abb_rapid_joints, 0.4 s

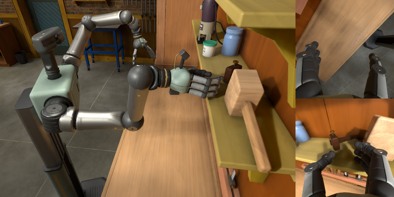R joints 82 11 17 94 49 -100 26, 663 -479 1694, 99 -6 -14, -6 -100 -1, 50, tips 0 -35 145, 23 33 146, 0 33 147, -23 32 146. L joints 149 35 -129 86 -76 47 152, 576 242 1463, 18 -21 -96, -95 -27 -12, 126, tips 0 76 145, 23 -74 147, 0 -74 147, -23 -74 147. Torso joints 927. Camera 352 -962 2009, 16 80 -58, 98 -21 -2
T_ROB_R: MoveAbsJ [82.2,11.1,17.1,94.4,48.8,-100.0,25.6], vmax, fine, tool0;
T_ROB_R: g_MoveTo 50.0;
T_ROB_R: Set_thumb [0.0,-35.2,144.8];
T_ROB_R: Set_index [23.0,33.0,146.4];
T_ROB_R: Set_middle [0.0,32.6,146.7];
T_ROB_R: Set_ring [-23.0,32.4,146.1];
T_ROB_L: MoveAbsJ [148.7,34.6,-128.9,85.6,-75.6,47.2,152.5], vmax, fine, tool0;
T_ROB_L: g_MoveTo 126.1;
T_ROB_L: Set_thumb [0.0,75.7,144.9];
T_ROB_L: Set_index [23.0,-74.1,146.5];
T_ROB_L: Set_middle [0.0,-74.1,146.5];
T_ROB_L: Set_ring [-23.0,-74.1,146.5];
Set_torso [927.4];

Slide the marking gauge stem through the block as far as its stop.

T_ROB_R: MoveAbsJ [81.8,13.6,16.6,96.4,48.5,-103.7,26.6], vmax, fine, tool0;
T_ROB_R: g_MoveTo 49.7;
T_ROB_R: Set_thumb [0.0,-35.3,144.7];
T_ROB_R: Set_index [23.0,33.1,146.3];
T_ROB_R: Set_middle [0.0,32.4,146.6];
T_ROB_R: Set_ring [-23.0,31.8,146.0];
T_ROB_L: MoveAbsJ [148.6,34.5,-128.9,85.5,-75.6,47.2,152.4], vmax, fine, tool0;
